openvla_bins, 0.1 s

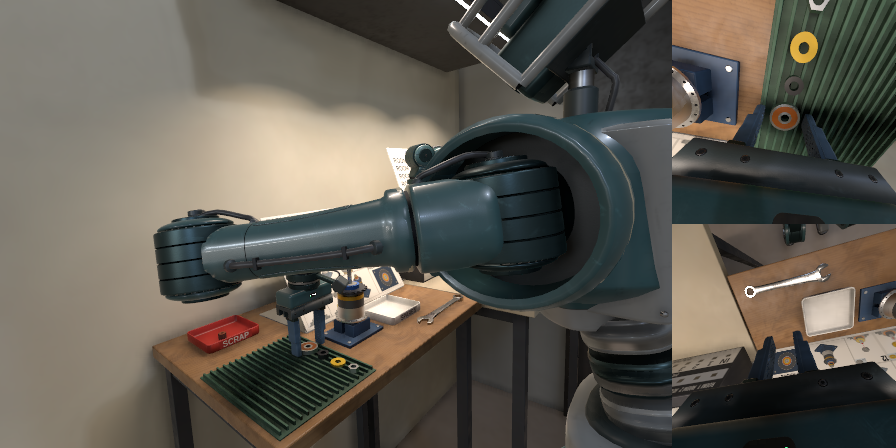R 232 30 910, 7 99 13, -68 14 -71, 26. L -56 242 689, 6 99 13, -68 13 -72, 53. Base. Camera 1227, -6 -99 -13

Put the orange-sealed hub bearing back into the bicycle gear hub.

128 128 128 128 128 128 60 128 128 128 128 128 128 67 128 128 128
